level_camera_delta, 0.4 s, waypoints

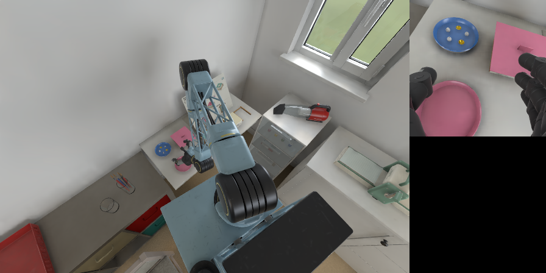R -154 1043 552, -55 60 58, 63 -17 76, 117, tips 0 -73 176, 30 66 179, 0 67 178, -30 83 178. Camera 1136, 0 84 54, 100 0 0

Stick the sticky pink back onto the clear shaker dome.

R503469588501504503532t500486501i500520500m500519500r500506501
